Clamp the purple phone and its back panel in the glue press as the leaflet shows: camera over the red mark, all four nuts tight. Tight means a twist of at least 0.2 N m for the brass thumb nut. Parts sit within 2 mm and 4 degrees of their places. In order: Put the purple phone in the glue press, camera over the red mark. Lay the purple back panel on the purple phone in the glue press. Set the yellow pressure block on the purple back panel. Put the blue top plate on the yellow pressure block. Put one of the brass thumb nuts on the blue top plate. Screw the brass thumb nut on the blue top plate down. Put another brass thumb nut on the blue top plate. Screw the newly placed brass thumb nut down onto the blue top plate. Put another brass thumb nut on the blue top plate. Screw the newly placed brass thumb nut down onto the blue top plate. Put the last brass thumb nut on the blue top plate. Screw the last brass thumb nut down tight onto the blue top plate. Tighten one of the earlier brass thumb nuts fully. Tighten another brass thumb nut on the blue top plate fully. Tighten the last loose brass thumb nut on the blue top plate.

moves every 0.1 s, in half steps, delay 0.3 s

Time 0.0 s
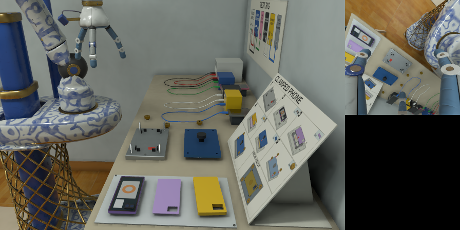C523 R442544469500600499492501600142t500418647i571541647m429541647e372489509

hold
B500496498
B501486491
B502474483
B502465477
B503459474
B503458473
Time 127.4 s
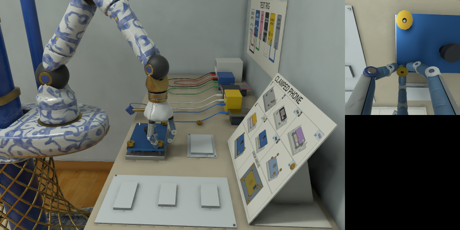C523 R489612459501600501569499573020t500482646i516508646m484509646e439496493

R500500500502616501500
R500498500499616502500
R499498502499616502500
R499498502500616500500e518516536
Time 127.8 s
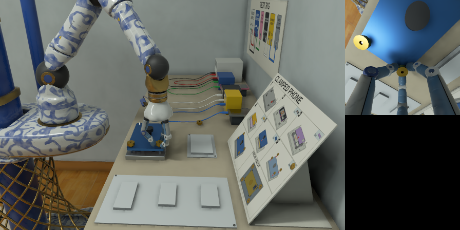C523 R489612459501600501600499492020t500482646i516508646m484509646e442498499

R498500499500616500500
R500498500502618501500
R500498500500618500500
R500500500500616500500e518526539
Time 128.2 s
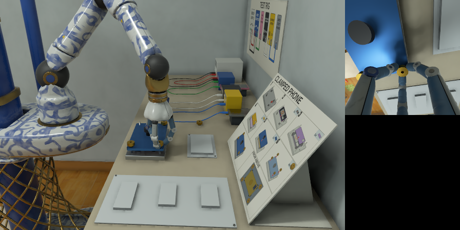C523 R489612459501600501556500417020t500482646i516509646m484509646e446501507

R499498502500616500500
R500498500500618500500
R500498500500618500500
R499498502500616500500e521534536
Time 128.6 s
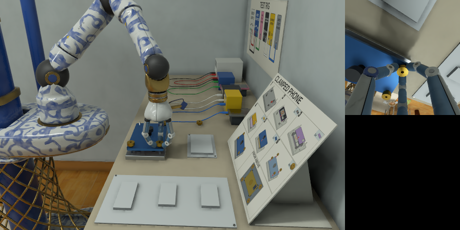C523 R489612459501600501471501404020t500482646i516509646m485509646e450507515

R499498502500612500500t500505498i493498497m507495496
R500498500501590498500t500502499i498499499m502498499
R500498500501562498500t500499500i500501500m499500500
R500498500500534500500t500498500i501501500
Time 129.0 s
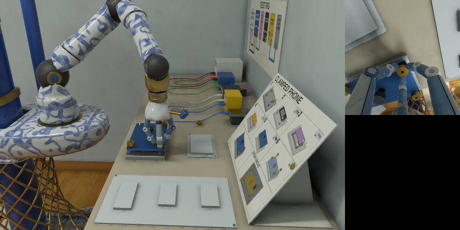C523 R489612459501600501407501463020t500482646i516509646m485509646e454514522

Rt500498500i501501500m498500500
Rt500497500i501501500m498501500
Ri502502500m497501500
hold
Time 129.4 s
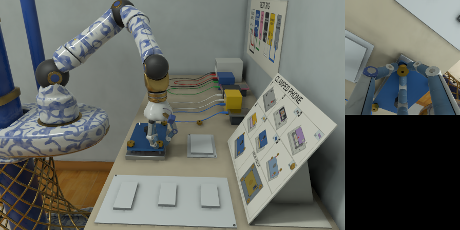C523 R489612459502600501400502503024t500480646i518510647m483510646e455516524

R498500499500492500500t500499500m498501500
R498500499500452500500t500498500m498501500e496490492
R498500499500410500500
R500500500500392500500
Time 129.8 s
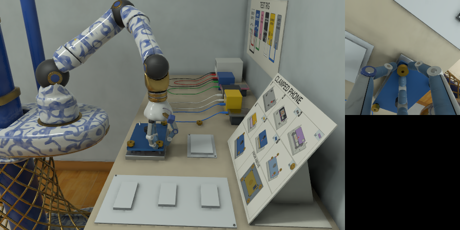C523 R489612459501600501400501500030t500478646i520511647m480511646e455516524

R500500500500388500500
R500498500498388499500
R500498500498388499500t500500501e481474473
R499500502500388500500i501501500
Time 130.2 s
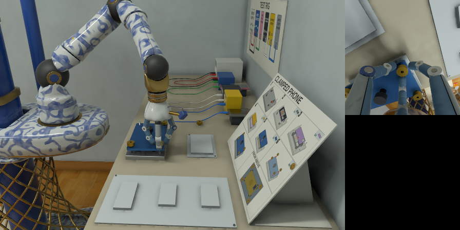C523 R489612459501600501428502431032t500476646i521512647m479512647e452509518

R500500500500388500500
R498498499500388500500
R500498500498388499500
R500500500498388499500e485484471
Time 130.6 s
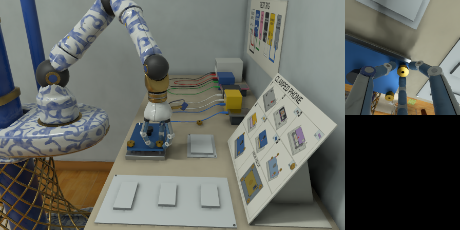C523 R489612459501600501505501400033t500476647i521512647m479512647e447504511

R500500500500390500500
R500500500500390500500
R500498500500388500500
R500498500500388500500
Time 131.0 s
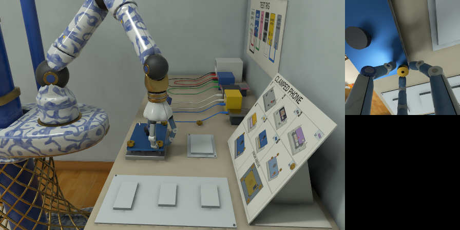C523 R489612459501600501579500439033t500476647i522512647m479512647e444499504

R500500500500388500500e488492473
R500500500501388498500
R502500501501388498500
R500498500498388499500
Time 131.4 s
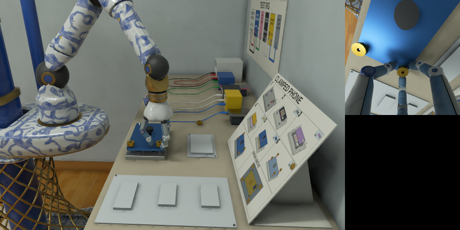C523 R489612459501600501598499520033t500476647i522513647m479512647e440497497

R500498500498388499500e489494479
R500500500501388498500
R500500500501388498500
R500498500498388499500
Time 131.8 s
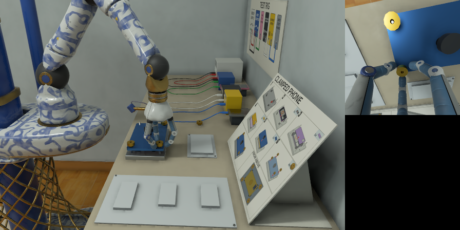C523 R489612459501600501549499587033t500476647i522513647m479512647e437495491

R500498500498388499500t500504500i498499500m502499500
R500500500501390498500t500509500i493496500m507496500e492500481
R500500500501398498500t500506500i490494500m509495500
R502500501500436497500t500506500i496497500m504498500
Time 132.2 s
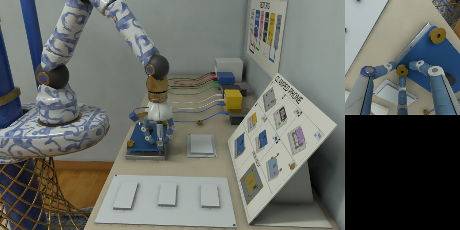C523 R489612459501600500466500594032t500477647i521512647m479512647e435495485

R500500500500486500500t500503499
R500500500500546500500t500506497i495496496m505497497
R500500500500594500500t500509496i490494495m510494495
R499500502500614503500t500511495i487493494m511492494
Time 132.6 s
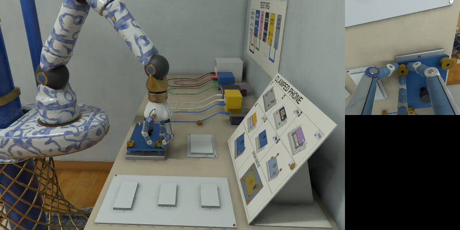C523 R489612458501600501430500572022t500482648i517510647m484510647e434495482

R500500500500616503500
R500500500502616501500
R499500502500618500500e514504531
R499500502500618503500m510492494
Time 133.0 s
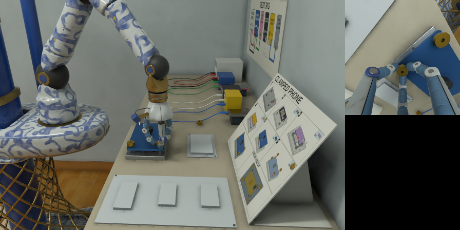C523 R489612458501600501496499600020t500482647i516509647m485509646e436495487

R499500502500618503500
R500500500502618501500
R499500502500616500500
R499500502499616502500
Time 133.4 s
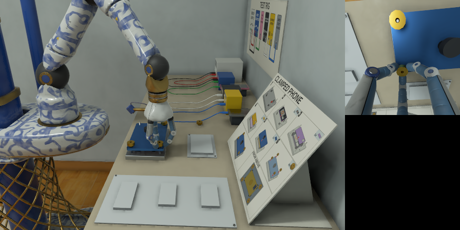C523 R489612459501600501576499565020t500482647i515509647m485509646e439496493

R499500502500618503500e518512536
R500500500502618501500
R500500500500616500500
R497500500500616500500e518516536
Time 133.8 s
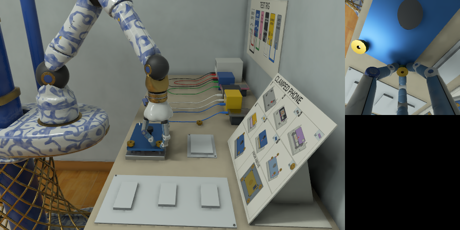C523 R489612459501600501598499481020t500483647i515510647m485509647e442498500

R499500502500618500500
R499500502502618501500
R500500500502616501500m510491495
R500500500500616500500e519526537
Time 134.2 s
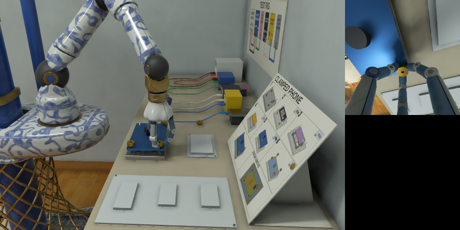C523 R489612459501600501546500411020t500483647i515510647m485510646e446501507

R500498500500616500500
R500500500500616500500
R500500500500616500500
R500498500500618500500e522536537
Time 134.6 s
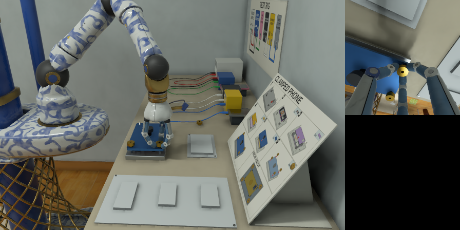C523 R489612459501600501460501408020t500483647i515510647m485509647e450507515

R500500500502614501500t500508497i492494496m508493496
R500500500500590500500t500503499i497498499m503498499
R498498499500562500500t500499500i501500500m499500500
R500500500500532500500t500499500i501501500m499501500
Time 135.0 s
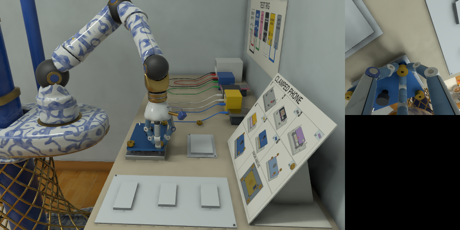C523 R489612459501600501404501473020t500483647i515510647m485509647e454514522

R500500500500510500500t500499500i501501500m498501500
Rt500498500i502502500m498501500
R498500499500500500500t500494499i504503499m495502499
Ri504502499
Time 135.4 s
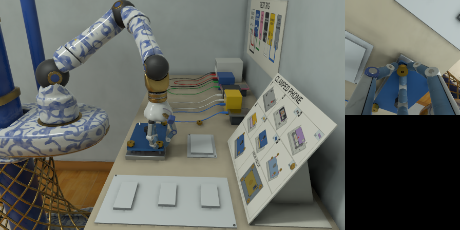C523 R489612459501600501400501502024t500481648i517510647m483511647e455516524

R500500500t500497499
Rm499500500
R500500500500474500500
R500500500500428500500e491482486
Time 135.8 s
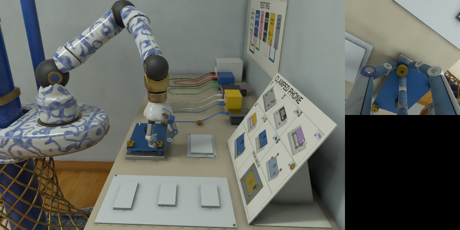C523 R489612459501600501400501502033t500475647i521513646m479513646e455516524

R500500500500398500500
R500498500500390500500
R498498499498388499500
R500498500498388499500e482472471
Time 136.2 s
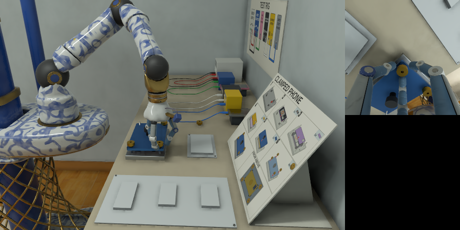C523 R489613459501600501410501457033t500475646i522513646m479512646e453513521

R500500500500388500500
R500500500500388500500
R500498500500388500500
R500498500500388500500
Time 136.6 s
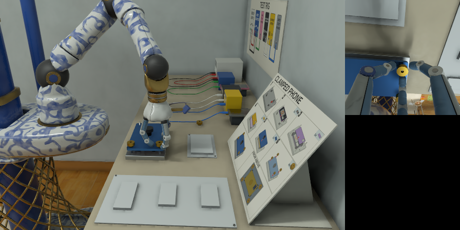C523 R489612459501600501474501404033t500475646i522513646m479512646e449506514

R500500500500388500500e483482469
R500500500500388500500
R500500500498388499500
R500498500501390498500
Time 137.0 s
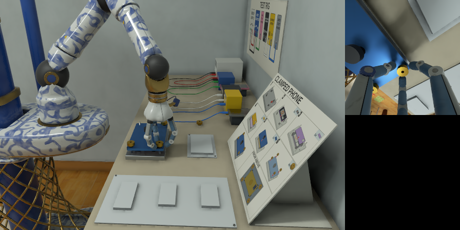C523 R489612459501600501556500417033t500475646i522513646m479512646e445501506

R500498500500390500500e486490472
R500500500500388500500
R502500501500388500500
R500498500501388498500
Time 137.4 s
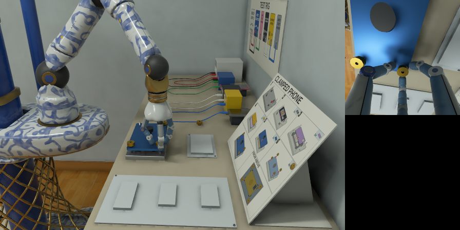C523 R489612459501600501599499488033t500475646i522513646m479512646e441498499

R500500500501388498500e488494476
R500500500498388499500
R500500500498388499500
R500498500501388498500
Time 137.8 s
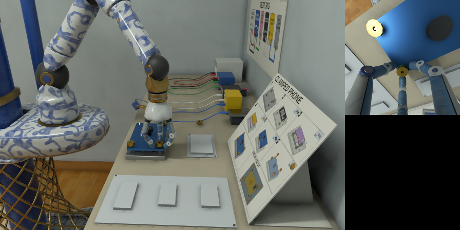C523 R489612459501600501574498567033t500475646i522513646m479512646e439496493

R500498500501388498500
R500500500498388499500
R500500500498388499500t500505500i496497500m504497500e492498481
R500500500501388498500t500511500i491494500m509495500
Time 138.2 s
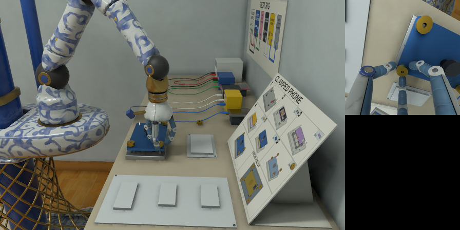C523 R489612458501600501497499600033t500475646i522513646m479512646e436495487

R500498500501416498500t500507500i494497500m505497500
R500498500500462500500t500503499i495497498m505497498
R499500502500518500500t500505496i493495495m509495495
R500500500500574500500t500508496i491493494m511495494
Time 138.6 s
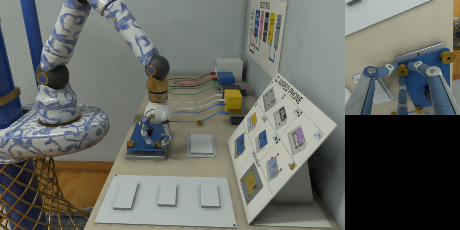C523 R489612458501600501428500569022t500482647i517510647m483509647e434495482

R500500500500606500500m509495495
R500498500499616502500t500507497i491496496
R498498499500618503500e516502532
R497498500502616501500
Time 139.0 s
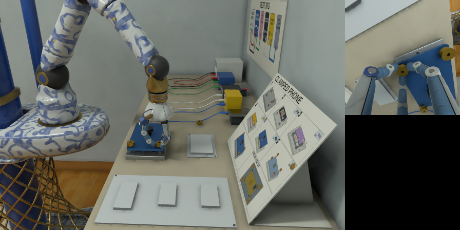C523 R489612458501600501464500593020t500482646i517508646m485509646e435495484

R499498502502616501500m508494496
R499500502500618503500
R499500502500618503500
R499498502500616500500
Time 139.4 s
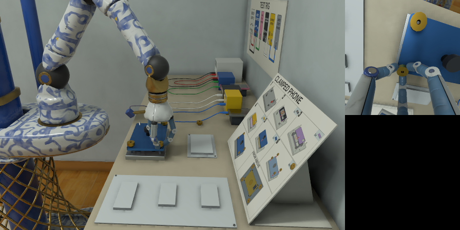C523 R489612458502600501550498586020t500482646i516509646m484509646e438496491

R499498502500616500500e515508534
R499500502502618501500
R499500502502618501500
R499498502502616501500
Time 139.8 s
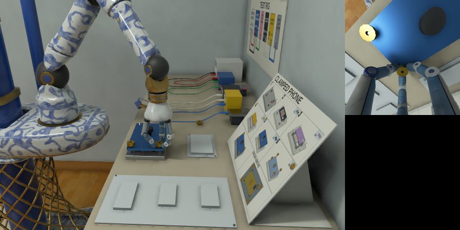C523 R489612459502600501599498515020t500482646i516509646m484509646e441497497

R499498502500616503500i493494496m509494495e518516536
R499500502500618503500
R499498502500618500500
R500498500500616500500e518522539
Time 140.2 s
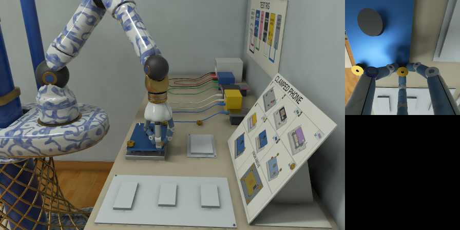C523 R489612459501600501573500432020t500482646i516509646m484509646e444500504

R500498500500616500500
R502498501500616500500
R500498500500616500500
R500498500500618500500e522532537
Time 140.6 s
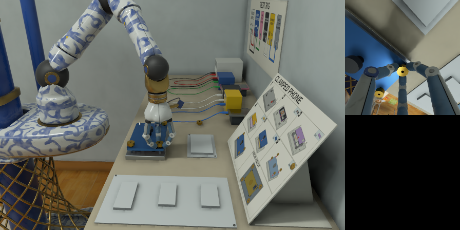C523 R489612459501600501492501400020t500482646i517508646m485509646e448505512

R500498500500618500500i491496496m507493496
R501498498500616500500
R501498498500602500500t500504498i495498498m504497498
R500498500500578500500t500499500i501499500m501501500e513526520
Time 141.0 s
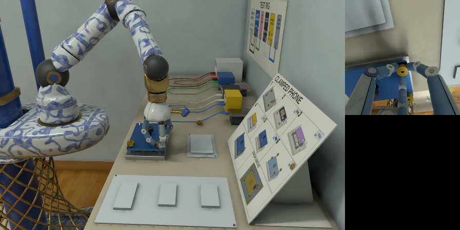C523 R489613459501600501412501453020t500482646i516509646m484509646e453511520

R500498500500548500500i502500500m500501500
R498498499500520500500t500498500i502500500m499500500
Rt500498500i502501500m498500500
Rt500497500i502502500m498501500
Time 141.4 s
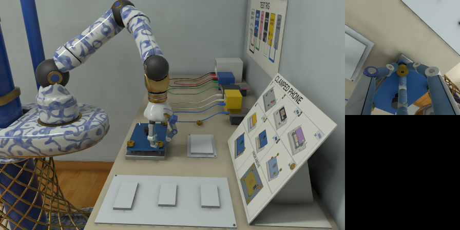C523 R489613459501600501400501500023t500480646i518509646m484510646e455517525

R500500500m498501499
Rt500498500i502501500
R500490500t500496500i504502500m496502500
R500472500500498500500i503502500m496502501
R511460516500476500500i502502500
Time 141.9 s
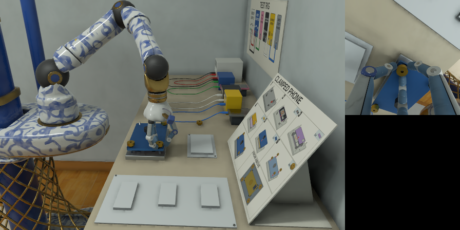C523 R489612459501600501400501502029t500477646i520511646m481511646e455517525

R528460546502438501500
R542472570502412501500m499501500e467474520
R550488583501402498500e473482519
R553498588501398498500e478486516
